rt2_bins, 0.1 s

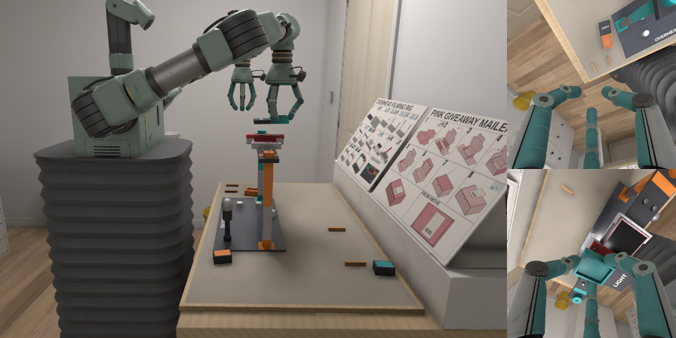R 478 17 341, 0 0 -100, -100 -3 0, 42, tips 0 -28 145, 26 15 146, -25 15 146. L 356 358 337, -1 0 -100, 5 -100 0, 36, tips 0 26 146, 22 -13 147, -23 -13 147. Base. Camera 391 -1045 455, 1 97 -25, 100 -1 1

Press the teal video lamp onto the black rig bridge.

0 121 145 124 128 128 128 207 128 128 128 128 128 128 128 128 128 128 128 128 128 128 128 190 128 128 128 128 128 128 128 128 128 128 128 128
